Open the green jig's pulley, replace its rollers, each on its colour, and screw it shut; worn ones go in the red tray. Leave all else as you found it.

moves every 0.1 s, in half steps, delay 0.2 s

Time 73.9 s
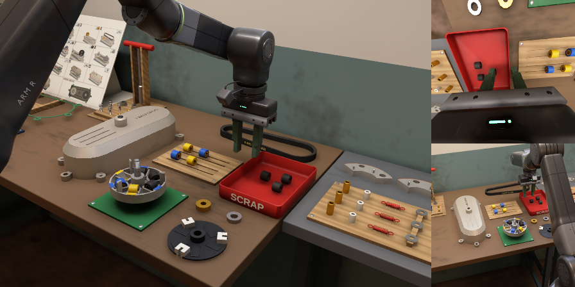C525 R513604459500600499417500556036e454501402

R406504550
R413514545
R443528529
R475536513
R494526501
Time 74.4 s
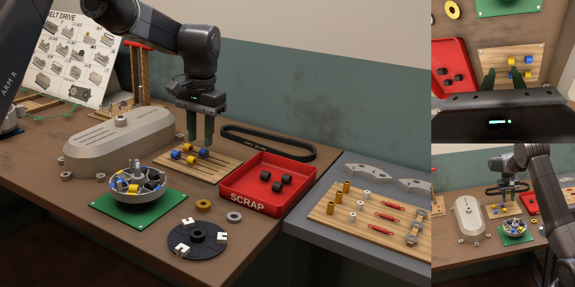C525 R488607473500600499417501556036e442501408

hold
hold
hold
R500512498
R500526498
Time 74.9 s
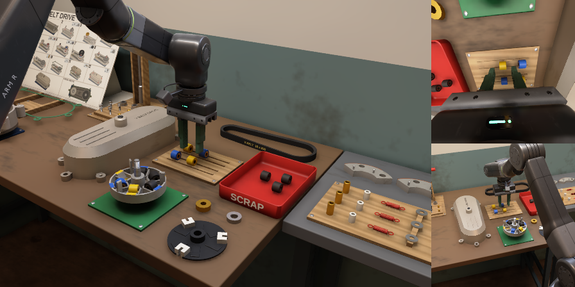C525 R487611474500600500417500556036e442503409

R500532498
R498528498
R498518498
hold
hold
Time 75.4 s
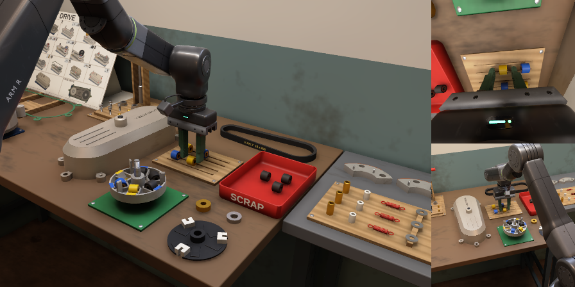C525 R487619474500600500417500556036e443506412

R500496498502500500464
hold
hold
R498498498
hold
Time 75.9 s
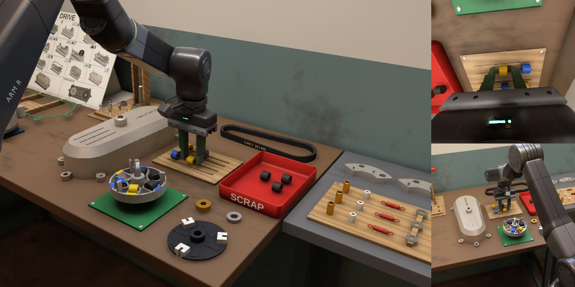C525 R487618474500600500417500556017e444506411

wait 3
R498474498
R496448497500496500500
R486420486500484500500
R472408473500466500500
R452422454500440500500
